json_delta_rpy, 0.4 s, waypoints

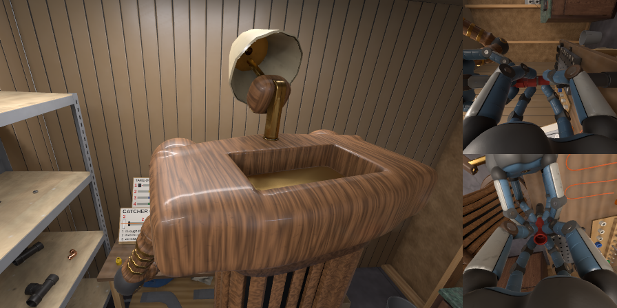R 399 -83 234, 0 -1 -100, 28 -96 0, 21, tips 0 -19 179, 21 -1 178, 1 21 179, -19 1 178. L 402 -73 171, -27 -96 0, -68 19 -71, 30, tips 0 22 176, 25 2 176, -2 -28 177, -21 -2 177. Base. Camera -453 298 1127, 86 -33 -39, -33 -94 5

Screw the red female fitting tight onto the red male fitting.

{"right": {"position": {"x": 0.5, "y": 0.0, "z": -0.6}, "rotation": {"roll": 0.0, "pitch": -0.3, "yaw": -17.5}, "grip": 0.03, "thumb": {"thumb_x": 0.0, "thumb_y": 24.5, "thumb_z": -15.6}, "index": {"index_x": -34.0, "index_y": 2.0, "index_z": -24.0}, "middle": {"middle_x": -4.0, "middle_y": -36.0, "middle_z": -25.0}, "ring": {"ring_x": 34.3, "ring_y": -1.5, "ring_z": -23.7}}, "left": {"position": {"x": -0.1, "y": -0.4, "z": -0.9}, "rotation": {"roll": -0.1, "pitch": 0.0, "yaw": 0.1}, "grip": 0.06, "thumb": {"thumb_x": -3.0, "thumb_y": -20.9, "thumb_z": -13.4}, "index": {"index_x": -25.9, "index_y": -11.9, "index_z": -15.9}, "middle": {"middle_x": 10.0, "middle_y": 29.7, "middle_z": -17.9}, "ring": {"ring_x": 31.0, "ring_y": 18.0, "ring_z": -22.0}}, "base": {"forward": 0.0, "left": -0.1, "turn_left": 0.0}}
